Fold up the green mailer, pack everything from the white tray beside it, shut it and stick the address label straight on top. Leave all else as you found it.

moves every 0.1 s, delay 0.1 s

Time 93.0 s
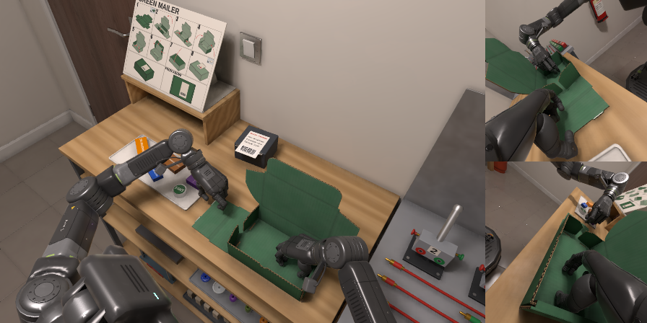C547 R533712351501600499426501568041t516522624i523578625m506579625r490540564l479539558e564670261 L477710401510599491425514565026t516482606i516425607m506457574r490460566l479461560e390690393

R497508501t500496500l500500501e499501503
R498511500
R499514499t500501500i500503500
R499515499i500504500
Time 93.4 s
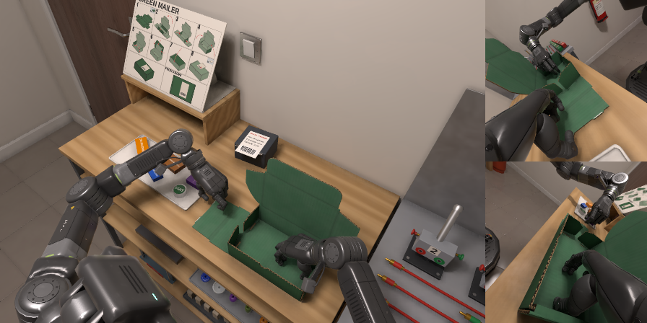C547 R532712352500600501427500568052t515512624i523577625m506579625r490540566l479539560e564669261 L477709401511599491425514565026t516482606i516425607m506457574r490460566l479461560e391689393

R500515499t501502500i500505500
R500515499t501503500i501506500
Ri501507501m500503501
Rt501504500i501507501
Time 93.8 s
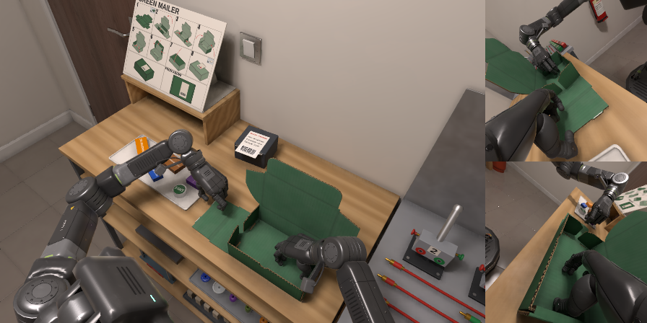C547 R532712352501600500427500568052t515511624i524577624m506579625r490540566l479539560e564670262 L477710401510599491425514565026t516482606i516425607m506457574r490460566l479461560e391690392

Ri500508501m500503501
Rt501505500i500509501
Rm500504501 L496501495500497500500
Rt501505501i500510502 L488505487500493500500
Rt501506501m500504502 L486509484500491500500e468503495
Ri500511501 L492512488
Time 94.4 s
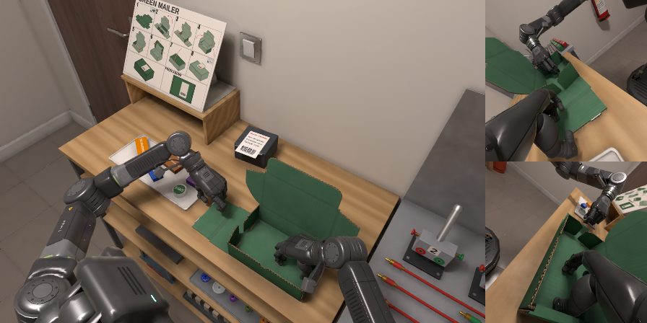C547 R532712352500600500426500568052t515512624i524578625m506580625r490540566l479539560e564670262 L475711399511599491423514562026t516482606i516425607m506457574r490460566l479461560e388690392

L499514495
Ri500512500 L502514498
Rm500501501 L502510499
L503505498
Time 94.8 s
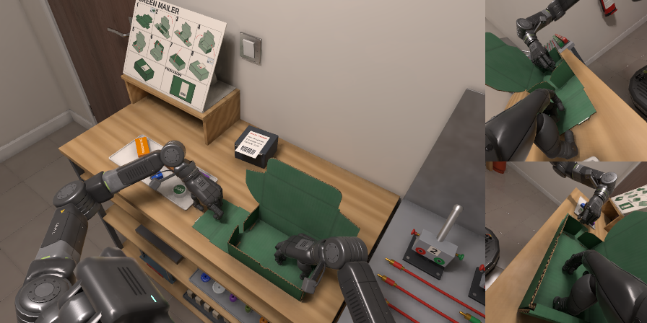C547 R532712352500600501426500568054t515512625i524581626m507581626r490540566l479539560e564670262 L473716396511599492420514558026t516482606i516425607m506457574r490460566l479461560e382692391

Rt500506500 L504501498t502500500
L505501497
Rt500507499i501507500 L506501496
Ri501506500 L506501496
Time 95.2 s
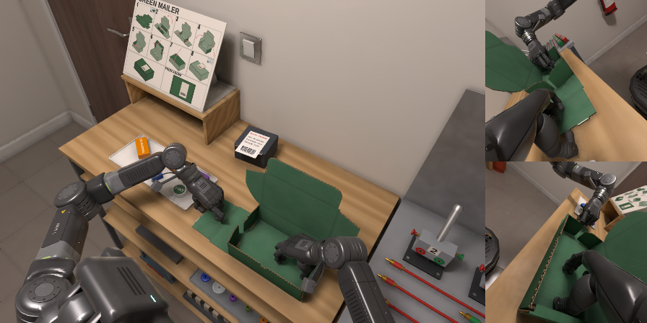C547 R532712352501600501426500568055t515512625i523582626m506581626r490540566l479539560e564670262 L474717395511599492419514558026t517482606i516425607m506457574r490460566l479461560e383693391

Rm500501500 L505500496
L504498497499500499500t500499500
Rt500508500i501505500 L503495497
L503493498499500498500t499497500
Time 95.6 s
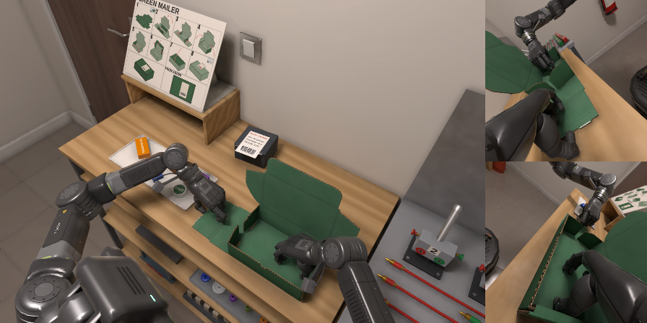C547 R532712352500600501427500568054t515512624i524582625m507580625r490540566l479539560e564670262 L475717395511599492419514558028t518483607i516425607m506457574r490460566l479461560e383693391

L503490497498500497500t498497499
Rm499502501 L503487497498500497500t498496499
Rt500509499i501504500 L504485496497500497500t497495498
L506484496497501496500
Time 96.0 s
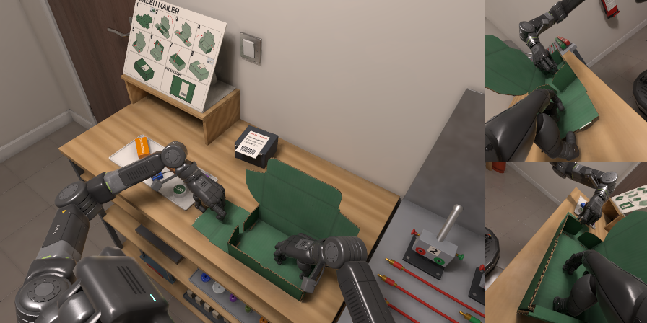C547 R532712352501600500427500568054t515512624i524582625m507580625r490540566l479539560e564670262 L476714395514599490420517557028t517484608i516425607m506457574r490460566l479461560e383693391

Rm499501501 L507485495497501496500t498495498
L508486494497500496500t498495498
Rt500510500i501503501 L509487494497500496500
L510488493497500496500
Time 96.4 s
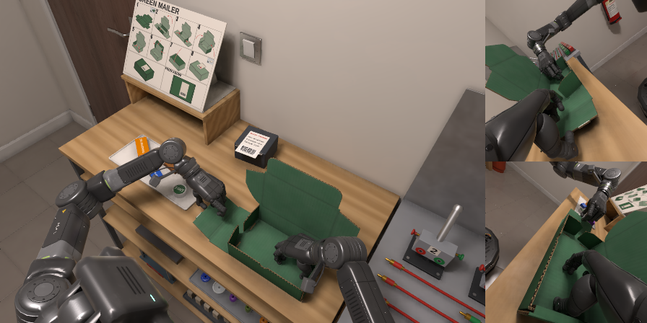C547 R532712352501600501427500568054t515512624i524582625m506580625r490540566l479539560e564670262 L477708393519597487421523557026t516482606i516425607m506457574r490460566l479461560e384692391

L511489493497501496500t499496499
Rt501510499 L511490492497500496500t499497499
Rt501510499i501502500 L508490495497500497500
Rm500501501 L502490499e500495501
